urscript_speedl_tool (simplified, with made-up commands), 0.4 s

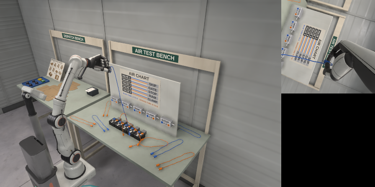R -240 535 1437, 92 38 8, -9 0 100, 0, tips 26 51 155, 27 79 157, 9 65 89, -14 62 79, -31 60 72. Base. Camera 2063, -1 46 89, 100 2 0

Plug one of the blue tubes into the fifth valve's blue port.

speedl(in_tool([0.000, 0.000, 0.000, 0.00, 0.00, 0.00]), a=5)
rq_move(255)
set_thumb([0.000, 0.000, 0.000])
set_index([0.000, 0.000, 0.000])
set_middle([0.000, 0.000, 0.000])
set_ring([0.000, 0.000, 0.000])
set_little([0.000, 0.000, 0.000])
set_base([0.000, 0.000, 0.000])
